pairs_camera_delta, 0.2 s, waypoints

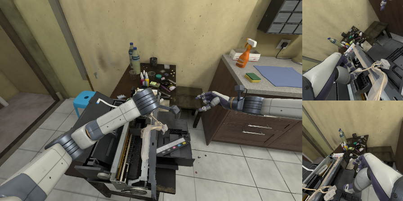R 251 15 649, -82 37 44, 10 -67 74, 50, tips 15 3 124, 15 91 126, 6 44 74, -10 40 66, -21 39 59. L -13 59 611, -16 65 74, -18 72 -67, 0, tips 16 -37 125, 16 -58 126, 7 -45 63, -10 -43 56, -22 -42 52. Base. Camera 1450, 0 -74 -68

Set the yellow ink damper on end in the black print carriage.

R: position x=+0 y=+0 z=+0 grip=-1 thumb thumb_x=+0 thumb_y=+0 thumb_z=+0 middle middle_x=+0 middle_y=+0 middle_z=+0 ring ring_x=+0 ring_y=+1 ring_z=+0 little little_x=+0 little_y=+0 little_z=+0 | L: position x=-22 y=-2 z=+20 rotation rx=-1.0 ry=-3.6 rz=-1.3 grip=+1 thumb thumb_x=+1 thumb_y=-10 thumb_z=-3 index index_x=+1 index_y=+9 index_z=-3 middle middle_x=+0 middle_y=+0 middle_z=+0 ring ring_x=+0 ring_y=+0 ring_z=+0 little little_x=+1 little_y=+0 little_z=+0 | base forward=+0 left=+0 turn_left=+0.0
